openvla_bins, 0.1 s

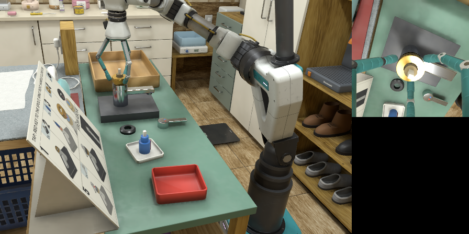R -202 -141 1161, -5 87 48, 99 -3 15, 56, tips 0 -34 198, 30 18 199, -29 18 200. Base. Camera 585, 5 -87 -48

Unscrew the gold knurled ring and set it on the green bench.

128 128 128 126 165 149 85 128 128 128 128 128 128 127 129 128 128 128 128
